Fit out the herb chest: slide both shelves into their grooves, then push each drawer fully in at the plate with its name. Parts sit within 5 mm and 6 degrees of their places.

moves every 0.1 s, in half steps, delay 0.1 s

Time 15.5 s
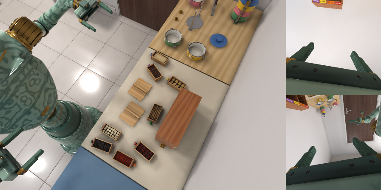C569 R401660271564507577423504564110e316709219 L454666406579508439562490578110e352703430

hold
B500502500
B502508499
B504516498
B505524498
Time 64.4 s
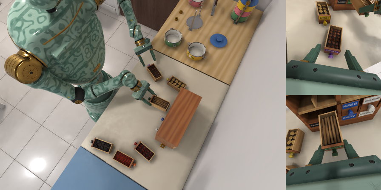C569 R514755337566564462450501414056e408730338 L507760404539563433414499449072e461701505

hold
hold
hold
R500500500
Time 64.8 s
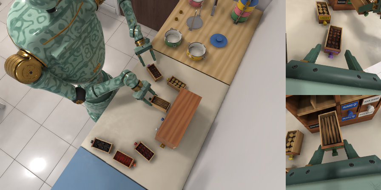C569 R515755337566565461449501414056e410729337 L507760404539563433414499449072e461701505

hold
R507498496499500498500
R511496490497500497500
R513498489
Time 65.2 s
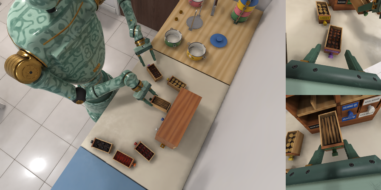C569 R515755336566565461449501414056e410729337 L507760404539563433414499449072e461701505

R510500492
R507500496
R505500496
R507498496503500503500
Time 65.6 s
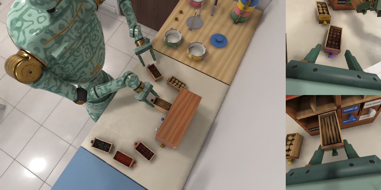C569 R518755334566564461449500414056e412728336 L507760404539563433414499449072e461701505

R511494494504500505500
R514492491504500507500
R518490490504500507500
R523492486504500505500
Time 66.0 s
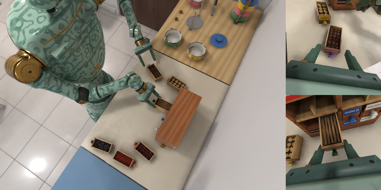C569 R521754333563568463449500414056e415727336 L507760404539563433414499449072e461701505

R530494482501500504500
R539496477
R544496473
R542496474
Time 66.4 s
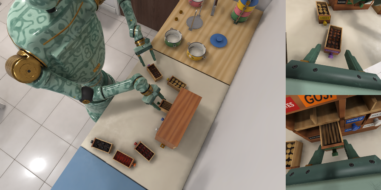C569 R528753328561570463449500414056e422723335 L507760404539563433414499449072e461701505

R537498477
R527498485
R516498491499500498512
R507498496
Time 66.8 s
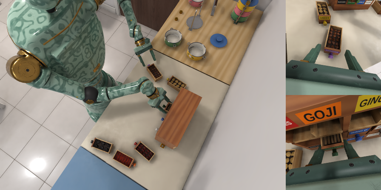C569 R535753324561570463449500414056e429717333 L507760404539563433414499449072e461701505

R504498499500500500500
hold
R496500501e499500492
R482500508
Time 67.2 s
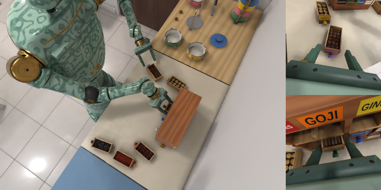C569 R536752324562570463449500414068e431716333 L507760404539563433414499449072e461701505

R471498514
R470500518
R477500514
R485500507
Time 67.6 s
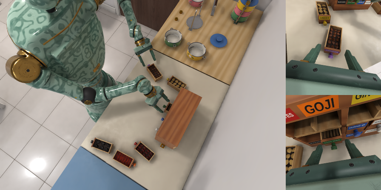C569 R531752327562570463449500414068e426720333 L507760404539563433414499449072e461701505

R494500502500500500460
hold
hold
R504498499
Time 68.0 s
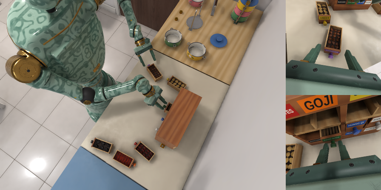C569 R530753327562570463449500414028e425721334 L507760404539563433414499449072e461701505

R505498496
R510500492
R516500491
R521498487
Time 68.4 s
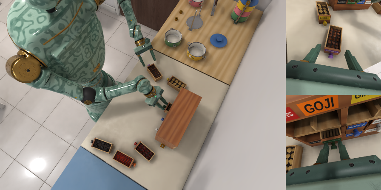C569 R532753326562570463449500414028e426720333 L507760404539563433414499449072e461701505

R523498486
R519500487
R516500491
R511498494
